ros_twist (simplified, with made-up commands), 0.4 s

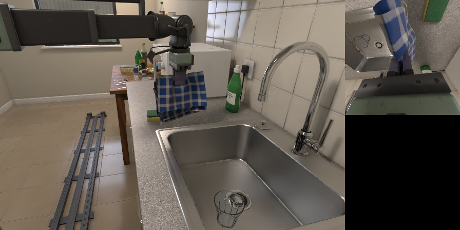R 90 -697 1119, 0 0 -100, 99 -16 0, 7. Base. Camera -546 -363 1314, 82 -39 -42, -43 -90 0

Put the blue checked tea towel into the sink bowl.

twist: {linear: {x: -0.210, y: -0.097, z: 0.001}, angular: {x: 0.00, y: 0.00, z: -0.08}}
gripper: {position: 0.005}
cmd_vel: {linear: {x: 0.000, y: 0.000}, angular: {z: 0.000}}
